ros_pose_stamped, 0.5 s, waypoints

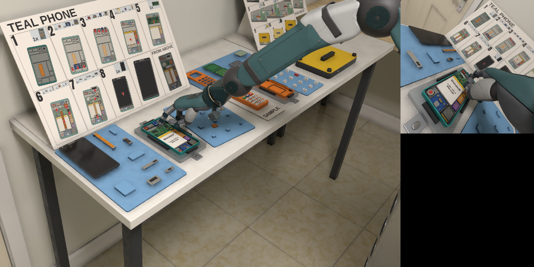R 85 -714 832, 0 -12 -99, 1 -99 12, 0, tips 33 78 95, 29 109 121, 6 41 64. Base. Camera 920 -237 1507, -73 -37 -58, -49 87 7
pose: {position: {x: 0.0851, y: -0.7136, z: 0.8320}, orientation: {x: 0.998, y: 0.006, z: 0.001, w: 0.062}}
gripper: {position: 0.0000}
thumb: {thumb_x: 0.0327, thumb_y: 0.0783, thumb_z: 0.0949}
index: {index_x: 0.0288, index_y: 0.1095, index_z: 0.1215}
middle: {middle_x: 0.0059, middle_y: 0.0406, middle_z: 0.0640}
base: {forward: 0.0000, left: 0.0000, turn_left: 0.000}

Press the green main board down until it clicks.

pose: {position: {x: 0.0857, y: -0.7112, z: 0.8196}, orientation: {x: 0.998, y: 0.006, z: 0.001, w: 0.062}}
thumb: {thumb_x: 0.0328, thumb_y: 0.0788, thumb_z: 0.0948}
index: {index_x: 0.0289, index_y: 0.1094, index_z: 0.1215}
middle: {middle_x: 0.0056, middle_y: 0.0404, middle_z: 0.0646}
base: {forward: -0.0001, left: 0.0000, turn_left: 0.000}
